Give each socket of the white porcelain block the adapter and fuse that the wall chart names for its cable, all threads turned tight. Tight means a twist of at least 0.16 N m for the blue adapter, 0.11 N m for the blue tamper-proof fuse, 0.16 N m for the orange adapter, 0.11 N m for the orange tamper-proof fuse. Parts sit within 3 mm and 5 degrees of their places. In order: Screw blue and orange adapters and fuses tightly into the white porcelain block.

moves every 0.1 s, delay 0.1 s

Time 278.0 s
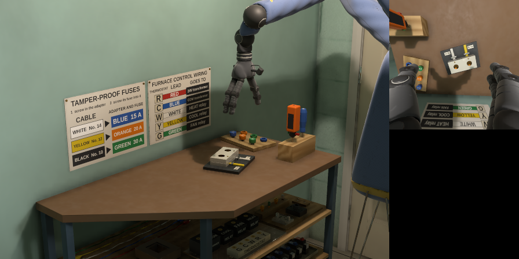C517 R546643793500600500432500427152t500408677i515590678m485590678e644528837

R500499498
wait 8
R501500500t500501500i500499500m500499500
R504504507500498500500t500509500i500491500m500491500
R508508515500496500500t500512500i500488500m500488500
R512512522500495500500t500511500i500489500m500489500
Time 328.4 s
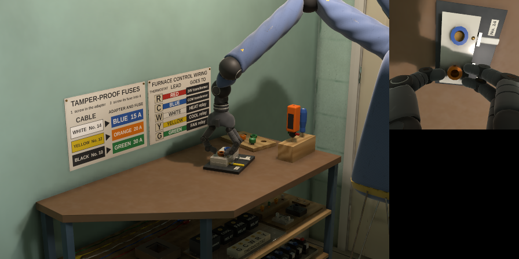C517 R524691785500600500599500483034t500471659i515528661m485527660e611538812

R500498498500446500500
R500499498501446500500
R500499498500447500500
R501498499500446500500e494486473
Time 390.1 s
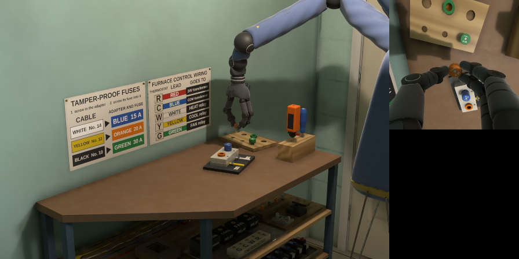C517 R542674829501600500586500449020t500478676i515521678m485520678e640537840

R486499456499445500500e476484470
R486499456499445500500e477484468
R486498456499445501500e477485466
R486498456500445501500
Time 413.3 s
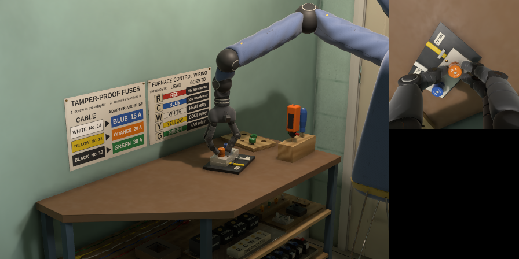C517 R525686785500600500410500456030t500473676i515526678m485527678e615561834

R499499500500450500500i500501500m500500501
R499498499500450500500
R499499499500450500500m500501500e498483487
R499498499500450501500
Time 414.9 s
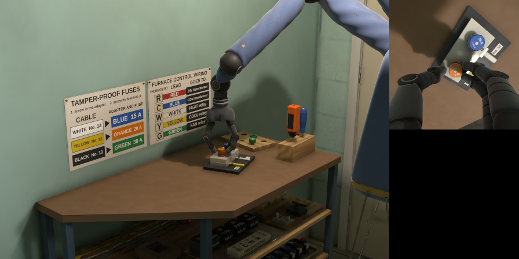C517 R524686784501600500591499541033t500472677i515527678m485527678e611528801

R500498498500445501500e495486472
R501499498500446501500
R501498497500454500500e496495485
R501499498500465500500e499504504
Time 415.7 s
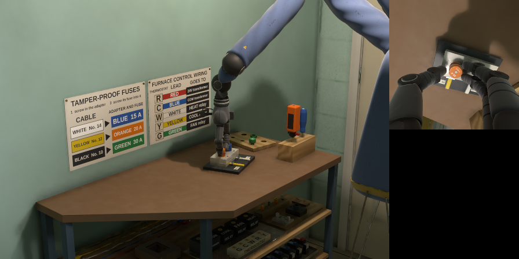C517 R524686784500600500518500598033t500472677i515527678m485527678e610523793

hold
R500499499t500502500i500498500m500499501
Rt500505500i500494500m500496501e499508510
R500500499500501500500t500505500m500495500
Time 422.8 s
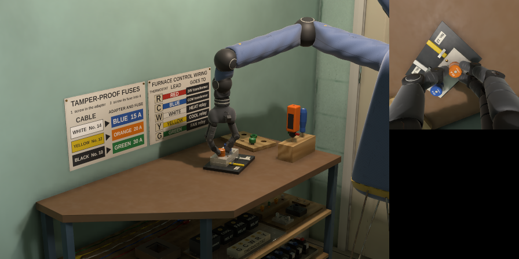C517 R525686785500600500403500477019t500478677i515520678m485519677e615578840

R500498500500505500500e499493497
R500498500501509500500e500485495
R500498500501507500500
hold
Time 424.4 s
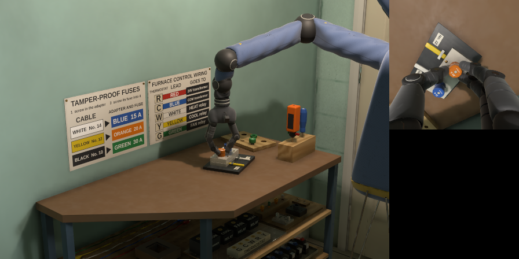C517 R525686785500600500401500486019t500479677i515520678m485520678e615574839

R500498499500498500500t500499500i500501500m500500501e500494498
R500497500t500498500i500502500m500502500e500488496
Rt500497500i500503500m500503500e500489496
R500495499500501501500t500497500i500503500m500504500e501488496
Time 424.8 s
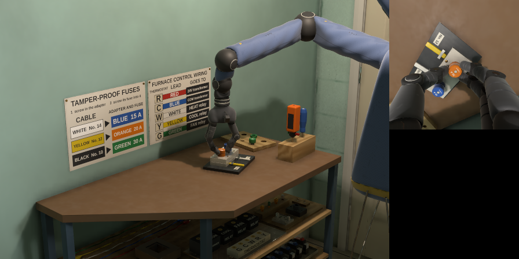C517 R525685785500600500401500484023t500476677i515523678m485521678e615569838

R500491498500502501500t500492500i500508500m500509500e501486495
R501479498500502500500t500484500i500516500m500516500e503475492
R500464498t500480500i500521500m500521500e506465489
R500454498i500516500e509455485
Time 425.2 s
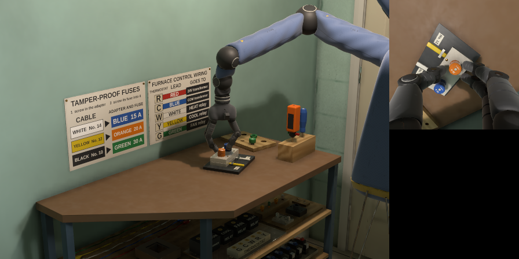C517 R525680785500600500401500486045t500465677i515533678m485532678e617558835

R501452498e510459486
R500458498e508472491
R500469499e505484495
R500482499
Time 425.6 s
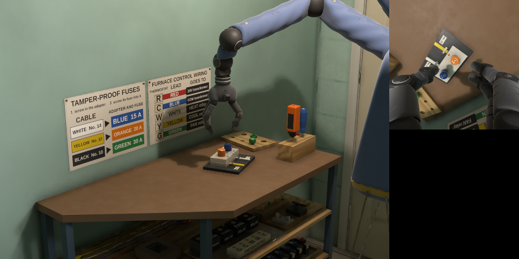C517 R525660785500600500401500486069t500454677i515545678m485545678e621544830

R499492499
hold
hold
hold
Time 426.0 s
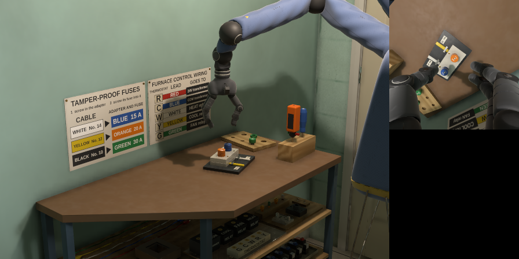C517 R525658785500600500401500486069t500454677i515545678m485545678e621543830

hold
hold
hold
hold
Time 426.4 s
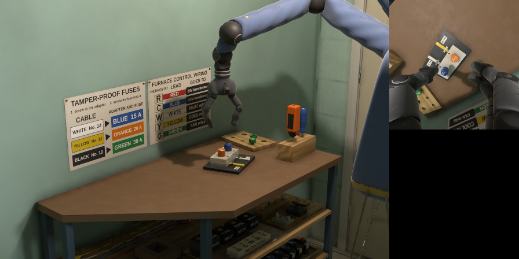C517 R525658785500600500401500486069t500454677i515545678m485545678e621543830

hold
hold
hold
hold
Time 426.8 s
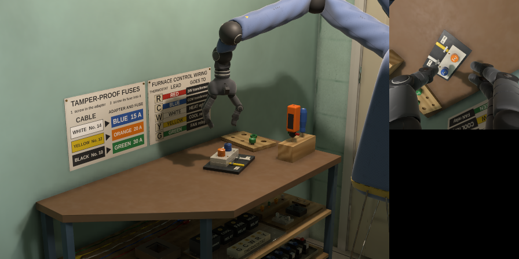C517 R525658785500600500401500486069t500454677i515545678m485545678e621543830

done
